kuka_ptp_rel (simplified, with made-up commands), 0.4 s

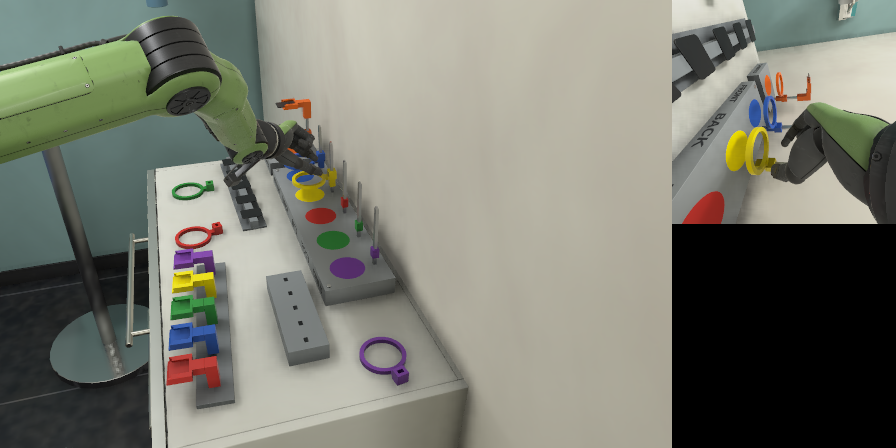R joints -47 109 79 -29 79, 498 -706 101, 10 -76 -65, 99 0 15, 19, tips 15 24 124, 15 71 126, 7 44 68, -10 40 61. Torso joints 692. Base. Camera -489 -548 602, 82 -17 -54, -20 -98 0

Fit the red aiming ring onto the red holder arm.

PTP_REL {A1 6.25, A2 -4.14, A3 19.15, A4 -21.96, A5 -15.54}
GRIP(19.7)
SET_middle({middle_x -1.0, middle_y 0.5, middle_z 1.1})
SET_ring({ring_x 0.0, ring_y -0.1, ring_z 1.6})
